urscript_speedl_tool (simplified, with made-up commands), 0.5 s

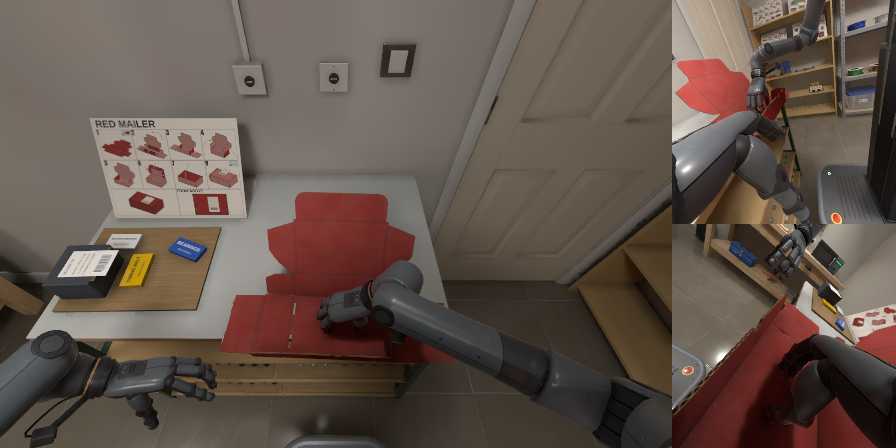R 18 697 269, 0 100 0, -100 0 8, 53, tips 16 12 124, 27 81 125, 6 82 125, -16 82 121. L -295 658 102, 38 88 -29, -87 23 -44, 96, tips 17 13 122, 29 -102 125, 6 -107 124, -18 -107 121. Base. Head 0 50. Camera 1516, 0 76 65, 100 0 0

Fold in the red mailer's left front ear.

right: speedl(in_tool([0.000, 0.000, 0.000, 0.00, 0.00, 0.00]), a=5)
right: rq_move(123)
right: set_thumb([0.002, -0.001, -0.001])
right: set_index([0.000, 0.003, 0.000])
right: set_middle([0.000, 0.000, 0.000])
right: set_ring([0.000, 0.000, 0.000])
left: speedl(in_tool([0.006, -0.033, 0.007, 0.18, 0.10, -0.21]), a=5)
left: rq_move(3)
left: set_thumb([0.000, -0.010, 0.005])
left: set_index([-0.001, 0.007, 0.004])
left: set_middle([0.000, 0.007, 0.000])
left: set_ring([0.001, 0.012, -0.001])
set_base([0.000, 0.000, 0.000])
set_head([0.00, 0.00])
